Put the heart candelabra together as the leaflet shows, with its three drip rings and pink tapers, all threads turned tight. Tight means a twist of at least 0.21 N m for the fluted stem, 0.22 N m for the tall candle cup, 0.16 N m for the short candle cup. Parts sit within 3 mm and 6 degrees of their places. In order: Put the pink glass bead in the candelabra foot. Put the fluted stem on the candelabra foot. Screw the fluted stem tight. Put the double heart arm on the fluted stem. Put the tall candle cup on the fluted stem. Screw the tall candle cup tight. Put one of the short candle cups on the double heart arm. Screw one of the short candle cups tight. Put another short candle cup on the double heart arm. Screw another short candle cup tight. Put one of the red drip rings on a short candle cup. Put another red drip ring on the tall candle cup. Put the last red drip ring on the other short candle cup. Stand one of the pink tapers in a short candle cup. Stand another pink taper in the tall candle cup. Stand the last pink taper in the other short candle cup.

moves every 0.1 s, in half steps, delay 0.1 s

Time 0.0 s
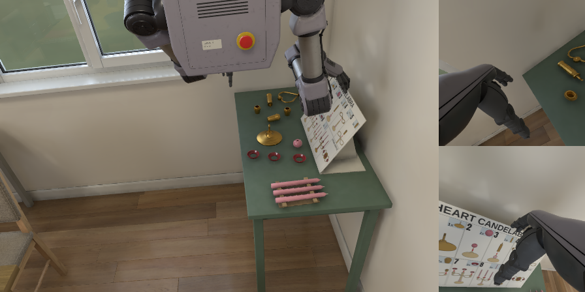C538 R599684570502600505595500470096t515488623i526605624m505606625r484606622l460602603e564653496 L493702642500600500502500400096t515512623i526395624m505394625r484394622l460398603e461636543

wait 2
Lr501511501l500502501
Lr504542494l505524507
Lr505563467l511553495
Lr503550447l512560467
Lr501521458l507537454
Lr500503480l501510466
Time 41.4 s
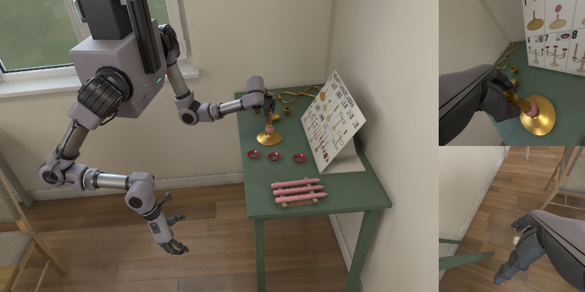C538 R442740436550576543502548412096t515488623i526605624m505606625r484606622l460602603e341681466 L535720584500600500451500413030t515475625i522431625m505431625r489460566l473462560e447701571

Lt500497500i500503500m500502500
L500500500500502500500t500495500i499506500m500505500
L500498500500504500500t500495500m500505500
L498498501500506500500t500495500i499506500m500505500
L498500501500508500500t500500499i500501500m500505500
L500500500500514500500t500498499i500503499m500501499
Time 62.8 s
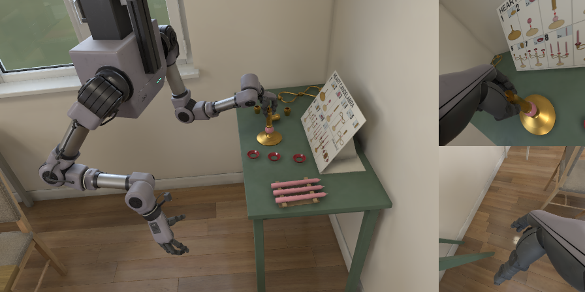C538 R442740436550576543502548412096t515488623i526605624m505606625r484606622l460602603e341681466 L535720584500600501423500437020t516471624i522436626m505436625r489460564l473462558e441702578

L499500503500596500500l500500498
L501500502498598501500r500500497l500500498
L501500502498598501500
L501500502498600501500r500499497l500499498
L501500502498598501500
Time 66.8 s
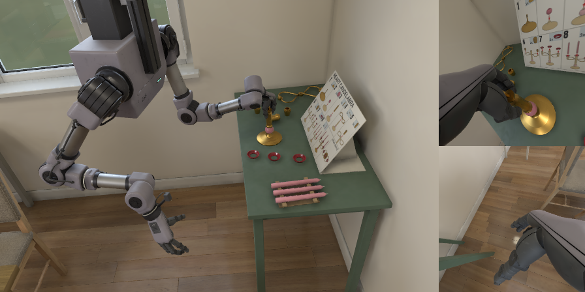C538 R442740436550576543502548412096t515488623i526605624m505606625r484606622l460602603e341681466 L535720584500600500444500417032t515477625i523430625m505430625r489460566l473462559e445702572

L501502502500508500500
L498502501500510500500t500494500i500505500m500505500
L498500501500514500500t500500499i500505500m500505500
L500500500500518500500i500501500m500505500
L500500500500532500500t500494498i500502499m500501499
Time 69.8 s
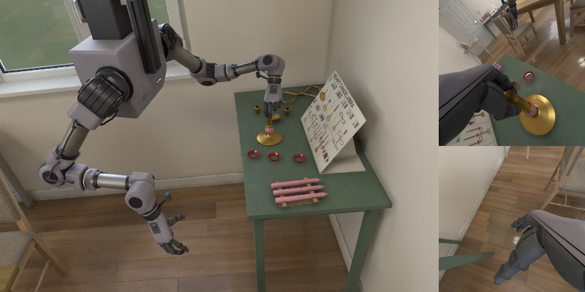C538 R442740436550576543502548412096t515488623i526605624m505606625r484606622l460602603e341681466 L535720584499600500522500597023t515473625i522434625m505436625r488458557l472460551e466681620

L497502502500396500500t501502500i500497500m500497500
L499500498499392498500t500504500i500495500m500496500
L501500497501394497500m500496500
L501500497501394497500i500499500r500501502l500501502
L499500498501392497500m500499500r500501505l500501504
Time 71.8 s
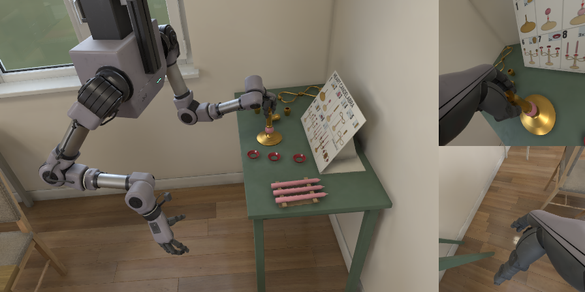C538 R442740436550576543502548412096t515488623i526605624m505606625r484606622l460602603e341681466 L535720584499600501443500418026t515473625i522432626m505432625r489460566l473462559e446702572

L500500500499508498500t500500499i500503500m500505500
L500500500500514500500t500494498i500502499m500502499
L500500500500520500500t500489497i500504498m500503498r500500498l500500498
L500500500498532501500t501485496i500506498m500504498r500500497
L500500500498548501500l500500497
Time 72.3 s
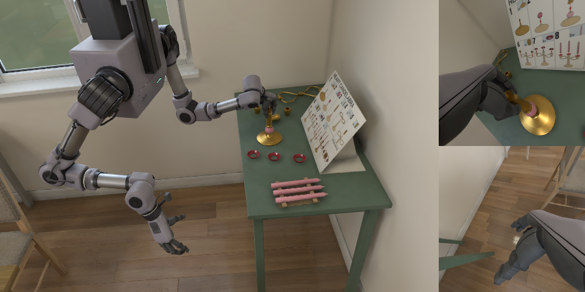C538 R442740436550576543502548412096t515488623i526605624m505606625r484606622l460602603e341681466 L535720584500600500434500425021t516471625i522435625m505436625r489460566l473462559e443702574

L501500502500570500500m500505498r500500497
L501500502500588500500r500500497l500500498
L501498502499594498500l500500498
L501498502499600498500t500487497r500500497l500500498
L501498502497602499500
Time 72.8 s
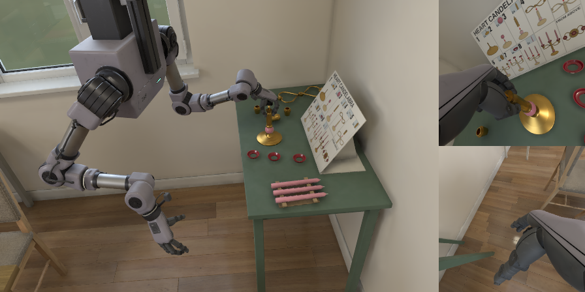C538 R442740436550576543502548413096t515488623i526605624m505606625r484606622l460602603e341681466 L535720584499600501402500481020t516471625i522436625m505436625r489460561l473462555e437700596

L503498501498600501500r500499497l500499498
L503500501498596501500
L502500499497598499500
L503498501496596501500r500499499l500499498
L503498501497600502500
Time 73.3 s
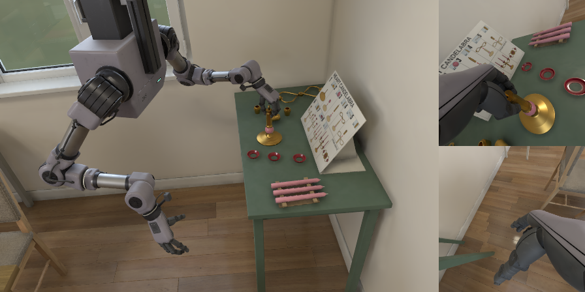C538 R442740436550575543502549413096t515488623i526605624m505606625r484606622l460602603e341681466 L535720584500600502425499566020t516471625i522436625m505436625r488459557l473461553e443682630

L503498501498600501500
L502498499497600499500r500499499l500499499
L502500499498598501500
L503498498498592501500
L502498496498560501500
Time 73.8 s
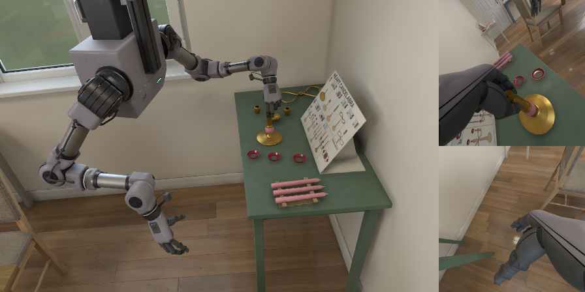C538 R442740436550576543502548412096t515488623i526605624m505606625r484606622l460602603e341681466 L535720584500600501506499600020t516470625i522435625m505436625r488457556l472460550e461680625

L501498497499524503500
L501498497
hold
Lt499490497i500504499m500503499
L501498497500498500500t500497500i500501500m500501500
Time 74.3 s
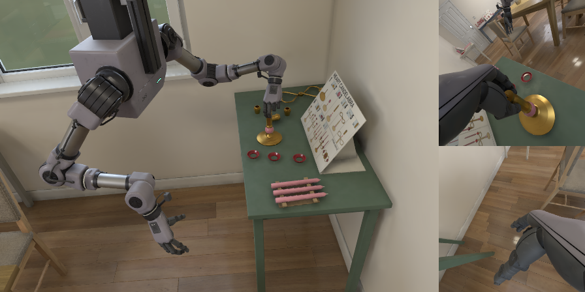C538 R442740436550576543502548412096t515488623i526605624m505606625r484606622l460602603e341681466 L535720584500600500532500595020t516471625i522435625m505436625r488457556l472460550e468681618

L501498497500494500500t500501500i500499500m500499500
L501500497500486500500
L502500499500474500500i500499500m500499500
L500500500500444500500t500500499i500498500m500498500
L500500500500412500500t500502500i500497500m500496500
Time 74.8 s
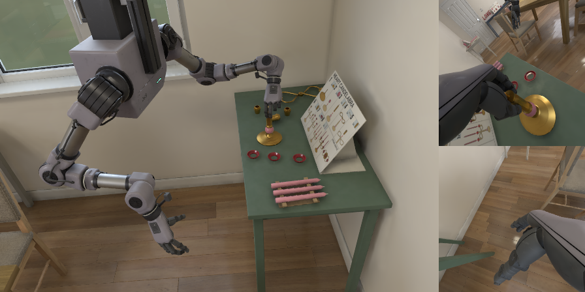C538 R442740436550576543502548413096t515488623i526605624m505606625r484606622l460602603e341681466 L535720584500600500517500599024t516473625i522434625m505435625r488457556l472460550e466681621

L498502501500396500500t500505499i500496500m500495500r500501503l500501503
L497502499499394498500t500504500m500497500r500501505l500501504
L499500498499392498500t499501500i500499500r500501505l500501505
L501500497499392498500r500501506l500501505
L501500497501394497500r500501505l500501504
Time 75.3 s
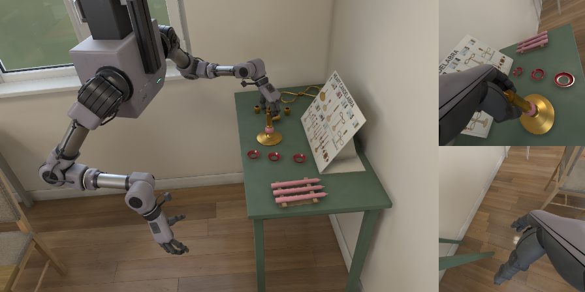C538 R442740436550575543502548413096t515488623i526605624m505606625r484606622l460602603e341681466 L535720584499600500430499571032t515477625i523430625m505430625r488459561l473461555e447678633

L499500498502394499500r500501504l500501503
L500500500502392499500l500501502
L500500500503394498500
L500500500503392501500
L499500498504390502500
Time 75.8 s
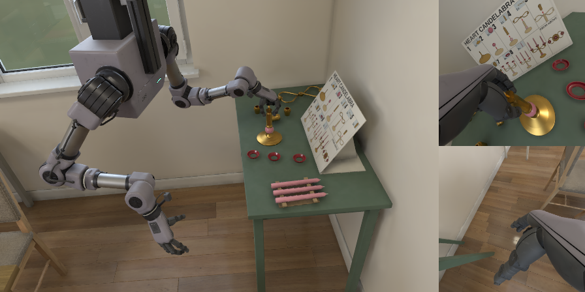C538 R442740436550576543502548412096t515488623i526605624m505606625r484606622l460602603e341681467 L535720584500600499402500482032t515476625i523430625m505430625r489460566l473463559e436698603

L499500498504392502500
L499500498503400501500
L499500498503436501500
L500500500504476502500
hold
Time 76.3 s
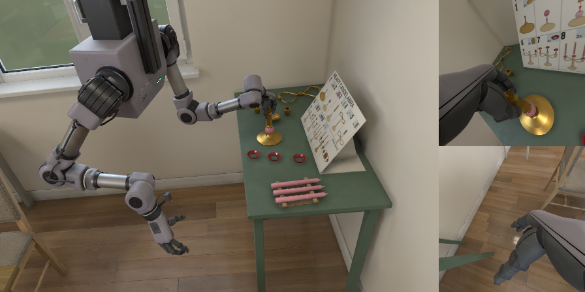C538 R443740436550576543502548412096t515488623i526605624m505606625r484606622l460602603e341681467 L535720584500600499443499418032t515476625i523430625m505430625r489460566l473463559e445702573

L500500500
Lt500496499i500502500m500502500
L500500500500502500500t500493500i500505500m500505500
L500502500500504500500t500494500
L500502500500506500500t500495500i499505500m500505500
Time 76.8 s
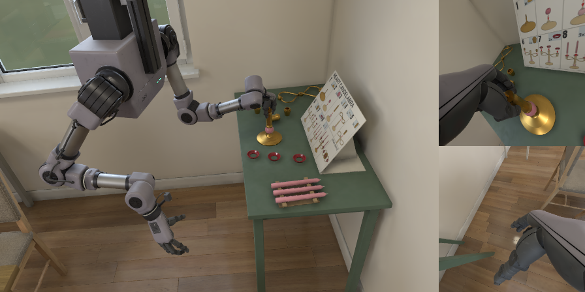C538 R442740436550576543502548412096t515488623i526605624m505606625r484606622l460602603e341681466 L535720584500600500443500418024t515472625i522433625m505433625r489460566l473463559e446702572

L500500500500510500500t500501500i500501500m500505500
L500500500500514500500t500497499i500502500m500501500
L500500500500518500500t501491498i500503499m500502499r500500499l500500499
L499500498500532500500t501488497i500504498m500502498r500500497l500500497
L500500500500548500500t500490497
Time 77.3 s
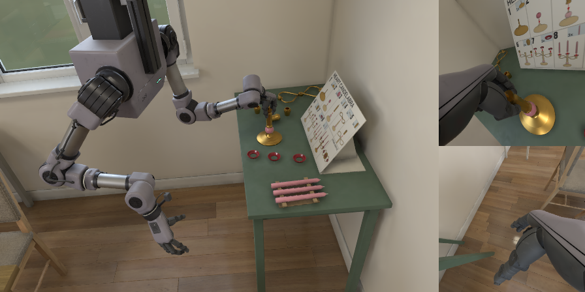C538 R442740436550576543502548412096t515488623i526605624m505606625r484606622l460602603e341681466 L535720584499600500433500426021t515471625i522435626m505436626r489460565l473463559e444702574

L501500502499570498500t500491498i500505499m500504499r500500497l500500497
L501500502499588498500t500490498i500506499m500505499r500500497l500500498
L501498502500596500500t501489497l500500498
L501500502498600501500t501487497m500505498r500500497l500500498
L501500502497598499500t501486496i500506498l500499498
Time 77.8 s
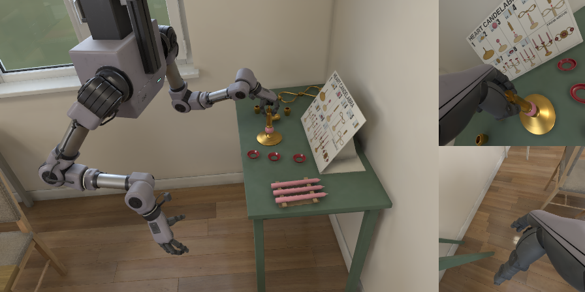C538 R442740436550575543502548413096t515488623i526605624m505606625r484606622l460602603e341681466 L535720584499600501400500490021t515471625i522436625m505436625r489460560l473463555e437700596

L500498500497600499500r500499497l500499498
L502500499498598501500t500487496
L502500499498596501500r500499498l500499498
L503498501496598501500
L503498501497598502500
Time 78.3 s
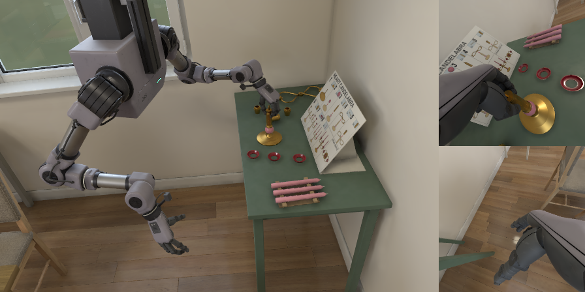C538 R442740436550575543502548413096t515488623i526605624m505606625r484606622l460602603e341681466 L535721584500600502432499573020t515471624i522436625m505436625r488459557l473461552e443682630

L503498501498596501500i500505499r500498499l500499499
L502498499498598501500
L502498499498600501500
L502498499498592501500
L502498496498560501500
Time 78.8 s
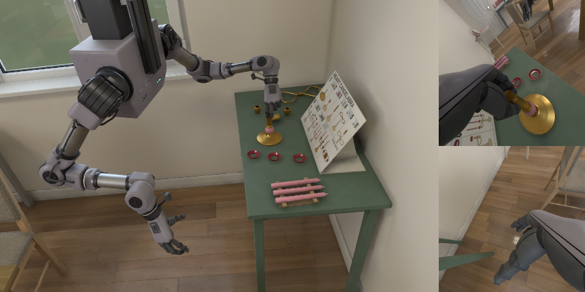C538 R442740436550576543502548412096t515488623i526605624m505606625r484606622l460602603e341681467 L535720584501600500514499599020t515471624i522435625m505436625r488457555l472460550e461680625

hold
L501498497501504502500
hold
hold
L501498497500498500500t499490498i500504499m500503499
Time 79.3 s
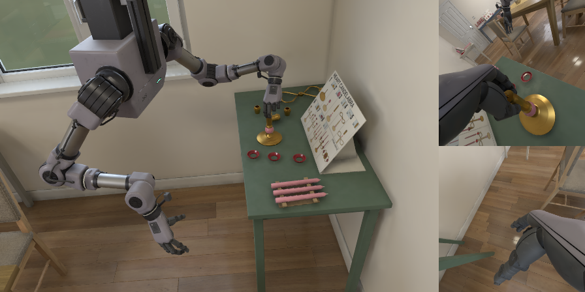C538 R442740436550576543502548412096t515488623i526605624m505606625r484606622l460602603e341681466 L535720584500600500533500595020t516471624i522436625m505437625r488457555l472460550e468681618

L501498497500494500500t500497500i500501500m500501500
L501498497500486500500t500501500i500499500m500499500
L501498497500474500500
L500500500501442502500i500499500m500499500
L501500502500412500500t500500499i500498500m500498500
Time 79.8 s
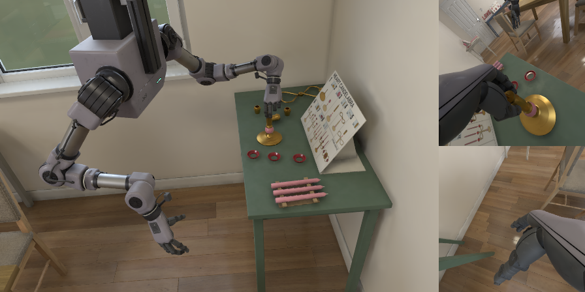C538 R442740436550575543502548413096t515488623i526605624m505606625r484606622l460602603e341681466 L535720584500600500517500599024t515474625i522435625m505436625r488457555l472460550e465681621

L498502501500398500500t500502499i500497500m500496500
L497502499499392498500t500503500i500496500m500496500
L499500498499392498500i500498500r500501502l500501501
L501500497499394498500i500499500m500498500r500501505l500501504
L501500497501392497500r500501505l501502507
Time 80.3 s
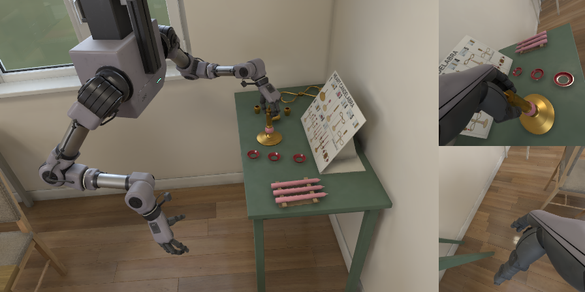C538 R442740436550575543502548413096t515488623i526605624m505606625r484606622l460602603e341681466 L535720584499600500430499572031t515477624i522431625m505431625r488457557l472461551e447678633

L499500498501392497500r500501505l500501506
L500500500502392499500r500501505l500501505
L501500502502394499500r500501504
L500500500503392501500r500501503
L499502498504392502500
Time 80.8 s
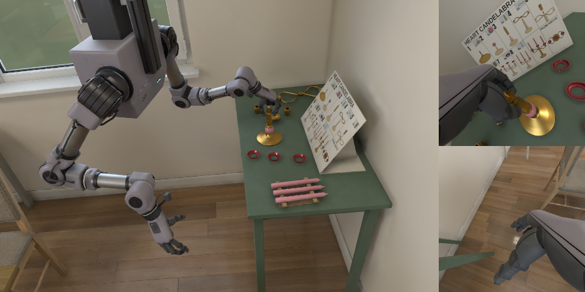C538 R442740436550576543502548412096t515488623i526605624m505606625r484606622l460602603e341681467 L535720584500600498402500481032t515477624i522431625m505430625r489459565l473463559e436698603

L499502498504394502500
L499500498503398501500
L501498497503436501500
L499500498504474502500
L498502501
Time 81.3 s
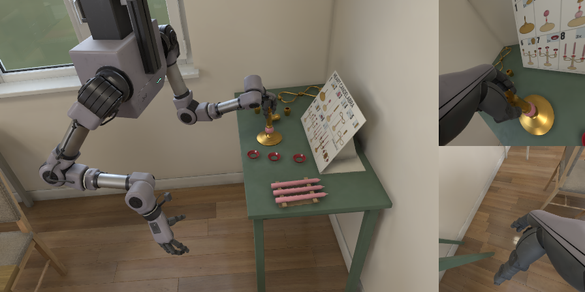C538 R443740436550576543502548412096t515488623i526605624m505606625r484606622l460602603e341681467 L535720584500600499443500418032t515477625i522431625m505430625r489460566l473463559e445702573

hold
Lt500498500i500501500m500501500
L500500500500502500500t500494500i500505500m500505500
L500502500500504500500
L500502500500506500500t500495500i500505500m500505500
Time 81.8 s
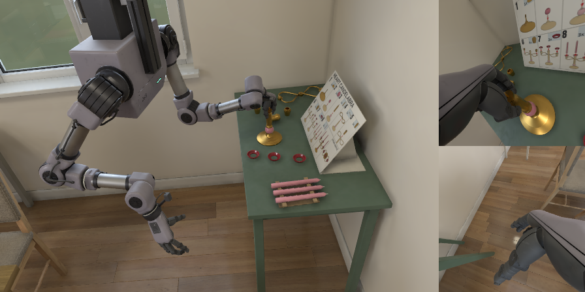C538 R442740436550576543502548412096t515488623i526605624m505606625r484606622l460602603e341681466 L535720584500600500442500418025t515473625i522433625m505433625r489460566l473463559e445702572

L500500500500510500500t500500499i500501500m500505500
L498500501500514500500t500498500i500501500m500501500
L498500501500518500500t500493498i500503499m500501499r500500499l500500499
L500500500500532500500t500490498i500505499m500502499r500500497l500500497
L500500500500548500500
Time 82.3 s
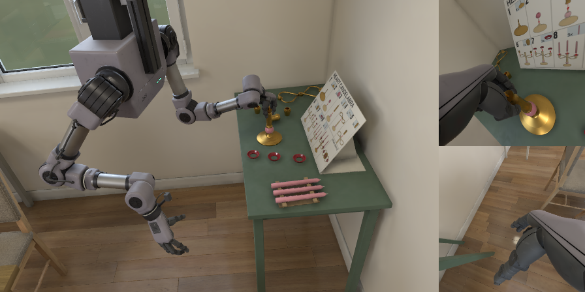C538 R442740436550576543502548412096t515488623i526605624m505606625r484606622l460602603e341681466 L535720584500600500432500426022t515472624i522435626m505436625r489460565l473463559e443702574

L501500502499570498500i500506499m500504499r500500497
L501500502499586498500t501491498r500500497l500500498
L501500502500598500500t501489497m500504498l500500498
L500500500498600501500t501488497i500506498r500500497l500500498
L500500500498600501500l500499498
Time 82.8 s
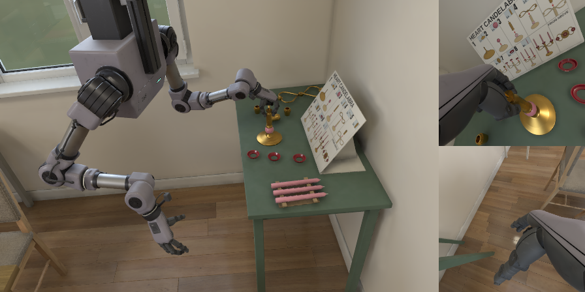C538 R442740436550575543502548413096t515488623i526605624m505606625r484606622l460602603e341681466 L535721584500600501400500491021t515471624i522436626m505437625r489460560l473463555e437700596

L500500500498598501500r500499497l500499498
L500498500497598499500l500499498
L501498502496598501500
L501500502497598502500r500499499l500499499
L502500499498598501500
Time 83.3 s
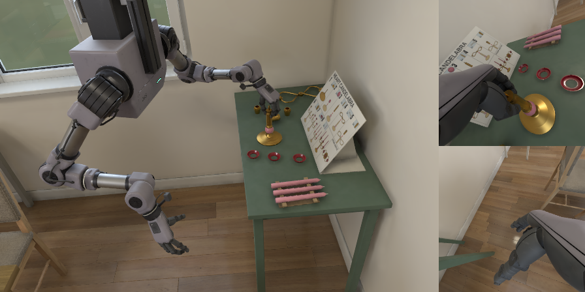C538 R442740436550575543502549413096t515488623i526605624m505606625r484606622l460602603e341681466 L535721584500600501432499573020t515471624i522435625m505436625r488459557l473461552e443681631

L502498499498598501500
L502498499498598501500
L502498499498600501500
L502498499498592501500
L501498497499558503500
